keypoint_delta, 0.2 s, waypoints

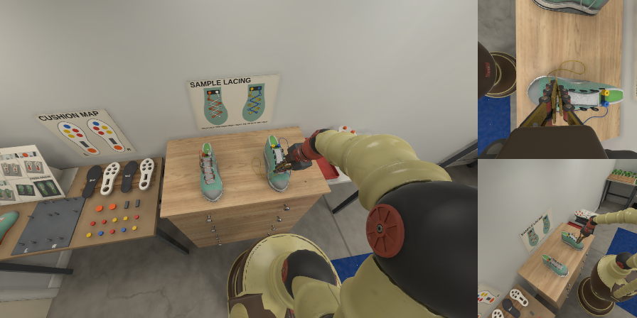R 182 668 423, -30 92 24, -19 -31 93, 2. Camera 1731, 0 82 58, 100 0 0

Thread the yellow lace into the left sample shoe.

R502504502500498504501501496
